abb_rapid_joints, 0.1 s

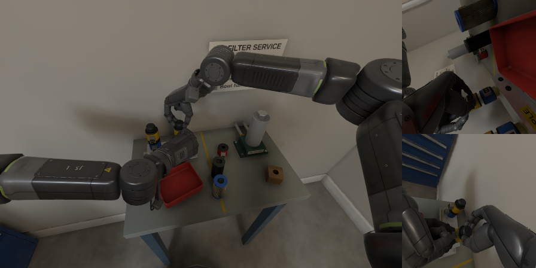R joints 111 34 -98 94 99 -52 6, 538 -46 961, -1 1 -100, 57 82 0, 20, tips 16 29 124, 24 64 125, 6 64 124, -10 40 63, -21 39 56. L joints 92 27 -104 123 -2 -57 15, 504 -47 927, 95 0 -31, 0 100 0, 4, tips 15 -33 124, 16 -60 125, 7 -45 62, -10 -43 56, -22 -42 51. Torso joints 216. Base. Head -12 38. Camera 136 -19 1305, 69 -17 -70, -21 -98 2
T_ROB_R: MoveAbsJ [111.0,34.1,-98.2,94.3,98.8,-52.0,5.6], vmax, fine, tool0;
T_ROB_R: g_MoveTo 19.7;
T_ROB_R: Set_thumb [16.0,28.9,123.8];
T_ROB_R: Set_index [23.9,63.6,124.6];
T_ROB_R: Set_middle [6.2,63.7,123.8];
T_ROB_R: Set_ring [-9.5,40.3,62.9];
T_ROB_R: Set_little [-20.6,38.8,56.4];
T_ROB_L: MoveAbsJ [92.4,27.2,-103.5,123.3,-1.6,-57.5,15.0], vmax, fine, tool0;
T_ROB_L: g_MoveTo 4.4;
T_ROB_L: Set_thumb [15.0,-33.2,124.2];
T_ROB_L: Set_index [15.6,-59.9,125.2];
T_ROB_L: Set_middle [6.8,-45.3,62.3];
T_ROB_L: Set_ring [-10.4,-43.3,55.5];
T_ROB_L: Set_little [-22.2,-41.7,50.6];
Set_torso [216.3];
Set_base [0.0,0.0,0.0];
Set_head [-12.4,38.0];

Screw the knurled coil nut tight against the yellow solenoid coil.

T_ROB_R: MoveAbsJ [115.4,32.7,-103.7,99.0,87.2,-51.6,31.3], vmax, fine, tool0;
T_ROB_R: g_MoveTo 4.6;
T_ROB_R: Set_thumb [17.0,47.6,117.9];
T_ROB_R: Set_index [22.8,56.7,122.8];
T_ROB_R: Set_middle [6.1,56.8,122.0];
T_ROB_R: Set_ring [-9.6,40.3,60.5];
T_ROB_R: Set_little [-20.1,39.9,53.9];
T_ROB_L: MoveAbsJ [92.0,27.2,-103.7,123.1,-2.0,-57.3,15.1], vmax, fine, tool0;
T_ROB_L: g_MoveTo 0.0;
T_ROB_L: Set_thumb [16.5,-47.3,120.0];
T_ROB_L: Set_index [17.7,-45.9,120.3];
T_ROB_L: Set_ring [-10.7,-43.5,55.4];
T_ROB_L: Set_little [-21.7,-41.7,50.5];
Set_torso [218.5];
Set_base [-0.1,0.0,0.0];
